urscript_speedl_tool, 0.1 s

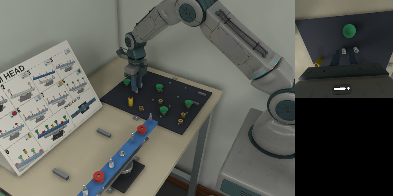R -34 709 1018, 1 100 0, 51 0 86, 26. Base. Camera 738, 1 60 80, 100 -2 0

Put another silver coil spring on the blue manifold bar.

speedl(in_tool([0.000, 0.001, 0.009, 0.00, 0.00, 0.00]), a=5)
rq_move(194)
set_base([0.000, 0.000, 0.00])
